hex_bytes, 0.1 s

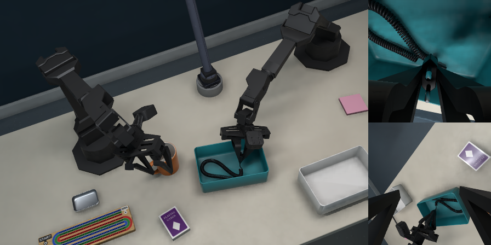R -172 901 524, 48 86 -19, -80 51 30, 66. L 43 1140 689, -17 90 -41, 97 22 10, 13. Camera 1214, -10 80 59, 99 12 0

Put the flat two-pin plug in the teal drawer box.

8008008008008008000008018198517FB80B807F54
